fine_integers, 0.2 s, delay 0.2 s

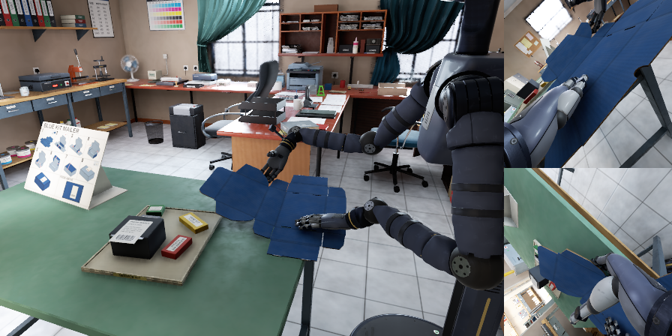R 658 -138 934, 15 99 0, 38 -6 -92, 96, tips 15 -12 123, 22 107 124, 5 107 125, -12 107 121, -28 105 102. L 372 74 785, 26 -5 -96, -94 22 -26, 30, tips 55 -104 74, 26 -144 96, 3 -154 101, -18 -145 97, -40 -123 85. Base. Camera 258 1043 1425, 33 -87 -37, -94 -35 -1
65790,-13768,93404,-15765,-1920,-4332,9600,1498,-1209,12302,2173,10674,12385,453,10742,12493,-1182,10692,12121,-2830,10451,10214,37189,7358,78512,-18322,23200,-3029,3012,5535,-10385,7407,2631,-14423,9584,279,-15371,10144,-1803,-14533,9697,-4028,-12313,8487,0,0,0

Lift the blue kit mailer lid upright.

58705,-13682,96564,-15100,-6704,-6158,9600,1492,-1206,12333,2055,10373,12486,374,10555,12579,-1223,10572,12183,-2857,10542,10187,36896,7618,77658,-18635,23479,-2470,1447,5537,-10388,7399,2674,-14307,9721,150,-13801,11568,-1810,-14528,9705,-4036,-12312,8486,3,0,0
